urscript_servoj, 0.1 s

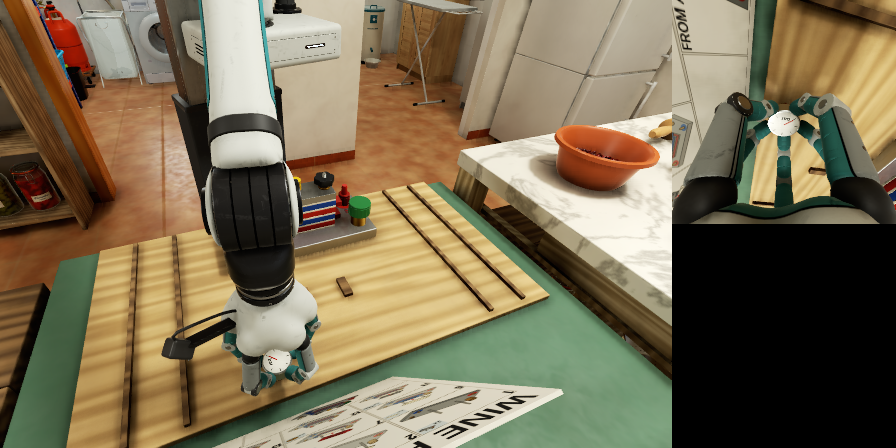R joints 24 69 60 0 51 -148, 683 -279 54, 0 0 -100, -56 83 0, 32, tips 0 -25 146, 23 -8 146, 14 19 146, -14 19 146, -23 -7 146. Torso joints 754. Base. Camera 914 -370 481, -61 48 -63, 60 80 3
servoj([0.4229, 1.2014, 1.0523, 0.0020, 0.8899, -2.5913])
rq_move(204)
set_thumb([0.000, -0.025, 0.146])
set_index([0.023, -0.008, 0.146])
set_middle([0.014, 0.019, 0.146])
set_ring([-0.014, 0.019, 0.146])
set_little([-0.023, -0.007, 0.146])
set_torso([0.754])
set_base([0.000, 0.000, 0.0000])

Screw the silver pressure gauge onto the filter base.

servoj([0.4234, 1.1869, 1.0658, 0.0020, 0.8911, -2.5875])
rq_move(228)
set_thumb([0.000, -0.005, 0.135])
set_index([-0.003, 0.001, 0.129])
set_middle([-0.003, -0.004, 0.129])
set_ring([0.003, -0.004, 0.129])
set_little([0.003, 0.001, 0.129])
set_base([0.000, 0.000, 0.0001])
